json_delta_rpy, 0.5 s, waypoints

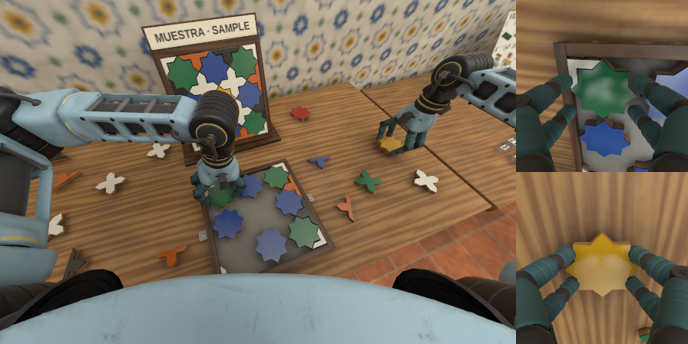R 497 -430 26, 0 0 -100, -96 -27 0, 50, tips 19 -33 131, 19 33 131, -19 33 131, -19 -33 131. L 320 97 43, -5 16 -99, 32 -93 -17, 57, tips 19 37 131, 19 -37 131, -19 -36 131, -19 37 131. Base. Head 0 57. Camera 123 -2 440, 54 0 -84, 0 -100 0

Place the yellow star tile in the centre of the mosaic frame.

{"right": {"position": {"x": -41.2, "y": 76.2, "z": 42.2}, "rotation": {"roll": 0.0, "pitch": -0.1, "yaw": 0.9}, "grip": 0.32, "thumb": {"thumb_x": 0.0, "thumb_y": 8.4, "thumb_z": -1.4}, "index": {"index_x": 0.0, "index_y": -12.8, "index_z": -2.6}, "middle": {"middle_x": 0.0, "middle_y": -12.8, "middle_z": -2.6}, "ring": {"ring_x": 0.0, "ring_y": 13.3, "ring_z": -2.6}}, "left": {"position": {"x": 10.9, "y": 91.5, "z": 23.1}, "rotation": {"roll": -1.7, "pitch": -0.1, "yaw": -11.0}, "grip": 0.22, "thumb": {"thumb_x": 0.0, "thumb_y": -16.0, "thumb_z": -0.9}, "index": {"index_x": 0.0, "index_y": 18.1, "index_z": -1.9}, "middle": {"middle_x": 0.0, "middle_y": 18.1, "middle_z": -1.9}, "ring": {"ring_x": 0.0, "ring_y": -18.0, "ring_z": -1.9}}, "base": {"forward": 0.0, "left": -0.1, "turn_left": 0.0}, "head": {"pan": -0.2, "tilt": 0.0}}
